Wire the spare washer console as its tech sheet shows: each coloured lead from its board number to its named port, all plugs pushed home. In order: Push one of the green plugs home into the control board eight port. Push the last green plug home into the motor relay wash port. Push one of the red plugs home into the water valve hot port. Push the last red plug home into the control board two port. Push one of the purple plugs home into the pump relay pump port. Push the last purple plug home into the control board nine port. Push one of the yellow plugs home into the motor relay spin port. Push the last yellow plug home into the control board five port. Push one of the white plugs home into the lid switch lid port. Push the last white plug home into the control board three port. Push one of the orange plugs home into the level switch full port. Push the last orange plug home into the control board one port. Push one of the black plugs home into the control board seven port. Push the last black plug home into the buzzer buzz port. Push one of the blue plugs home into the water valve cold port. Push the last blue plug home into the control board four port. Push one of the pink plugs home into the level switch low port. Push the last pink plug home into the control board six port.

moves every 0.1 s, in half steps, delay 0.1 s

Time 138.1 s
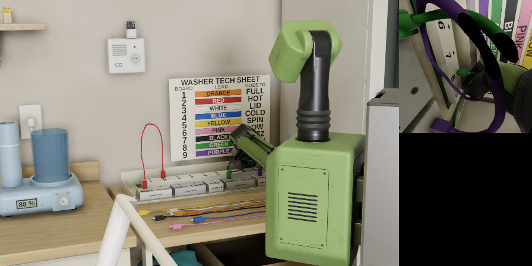C511 R545626736560568542445497584000t506543621i516562628m507545563r490543556e562604632

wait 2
R514528502
R516532501
R518532501495504496500
R520532502
R515532500t513527487i508456477
R511532497
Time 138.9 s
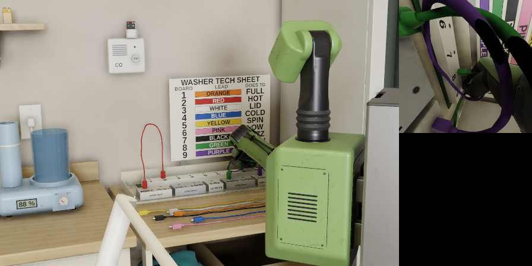C511 R545627735560567542445496584000t505544621i516563628m507545563r490543556e563605632

hold
R514528502
R516528503
hold
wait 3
R508514502494502498500
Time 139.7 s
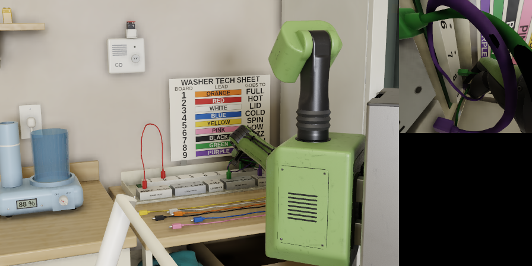C511 R545627735561567542445496584000t504545620i515563628m507545563r490543556e563605632

R500502500494500498500
R500500500
hold
hold
R502504499
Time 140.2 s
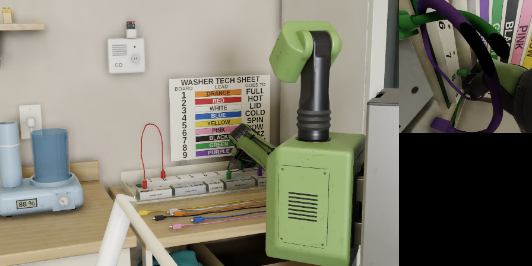C511 R545626735561568541445498584000t505544621i516562628m507545563r490543556e562604632

hold
Rt512518492i506465485m500500502r500499502
Rt510500500i501486494m500500504r500497506
Rt510487503i500501498m500498508r500498506
R504502499t510487503i500504498m499499509r500499506
R506490506498500499500t507489501i500505498r500499506
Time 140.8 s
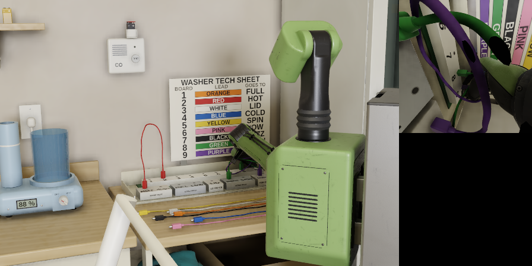C511 R545627735561568541445499584005t514533624i516562626m507543571r490541562e562604632

R505478512500498500500t502494500i500504499m500500502
R503480509t499499500i499502500m500500501
R501492504500498500500i499500501m500500501
Rt499502500
hold
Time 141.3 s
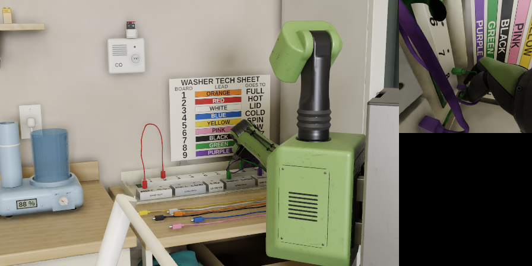C511 R546624737560568541444499583011t515528625i515566625m506543574r490540566e561602633

Ri500499500
hold
Rt500504500i501495500
Rt500505500
Ri501494500
Rt499505500i500495500
Rt500499500i500495500
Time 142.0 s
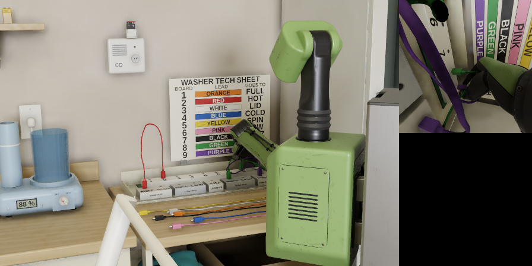C511 R546624737560568541444499583004t515532625i516560626m506544574r490540566e561602633

Rt500501500i500497500
Rt501507498i501493498m500500499r500501499
Rt501512497i502490496m500500497r500500497
Rt501515496i502487495
Rm500500497r500500497
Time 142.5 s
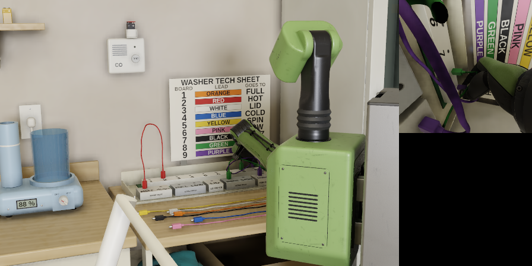C511 R546624737560568541444499583002t515533625i516557626m506544572r490540565e561602633

Rm500500497r500500497
Rm500500497r500500497
Rm500500497r500500497
Rt502517494i503485494m500500497r500501497
R501504498499500498500t503527489i505475488m500500497
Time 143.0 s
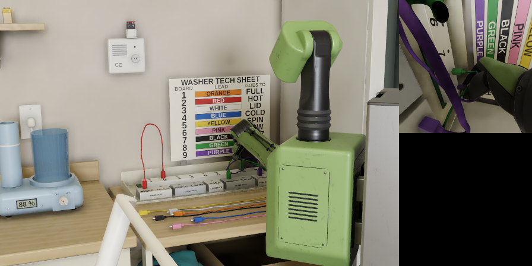C511 R546624737560568541444499583001t515534625i516557625m506544568r490540560e561602633

R503510497t505535483i507467482m500500497r500501498
R503514497i507466481m500500497r500501498
R504516499t505534483
R504516499m500501498r500501498
Rr500501499
